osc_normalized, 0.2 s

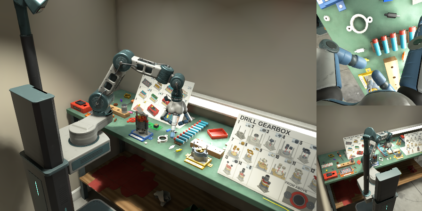R 414 -336 114, 0 -1 -100, 45 -89 1, 22, tips 0 -20 127, 124 0 138, 0 20 127, -124 0 138. Base. Camera -602 -1014 791, 72 56 -41, 62 -78 1

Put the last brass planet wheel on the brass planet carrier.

[0.022, 0.134, -0.017, -0.001, 0.002, 0.254, 0.74, 0.000, 0.000, 0.000, 0.000, 0.000, 0.000, 0.000, 0.000, 0.000, 0.000, 0.000, 0.000, 0.000, 0.000, 0.000]
